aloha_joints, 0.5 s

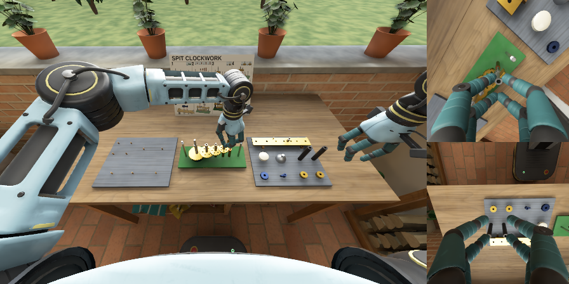R joints 28 103 -19 119 -75 93 114, 359 -408 207, 0 0 -100, 0 100 0, 29, tips 19 -22 131, 19 22 131, -19 22 131, -19 -22 131. L joints 103 3 -104 78 -75 80 -69, 457 -59 132, 0 0 -100, -79 -62 0, 6, tips 19 12 131, 19 -10 131, -19 -6 130, -19 6 130. Torso joints 678. Base. Head 0 52. Camera 128 -2 551, 61 0 -79, 0 -100 0
[1.794, 0.046, -1.819, 1.367, -1.301, 1.391, -1.207, 0.05, 0.019, 0.012, 0.131, 0.019, -0.010, 0.131, -0.019, -0.006, 0.130, -0.019, 0.006, 0.130, 0.495, 1.802, -0.334, 2.078, -1.310, 1.620, 1.991, 0.26, 0.019, -0.022, 0.131, 0.019, 0.022, 0.131, -0.019, 0.022, 0.131, -0.019, -0.022, 0.131, 0.678, 0.000, 0.000, 0.000, 0.001, 0.907]

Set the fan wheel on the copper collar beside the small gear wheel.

[1.759, 0.041, -1.844, 1.367, -1.328, 1.355, -1.202, 0.00, 0.019, 0.004, 0.128, 0.019, 0.004, 0.124, -0.019, 0.005, 0.125, -0.019, -0.005, 0.125, 0.494, 1.802, -0.333, 2.078, -1.310, 1.620, 1.991, 0.26, 0.019, -0.023, 0.131, 0.019, 0.023, 0.131, -0.019, 0.023, 0.131, -0.019, -0.023, 0.131, 0.678, 0.000, 0.000, 0.000, 0.000, 0.907]
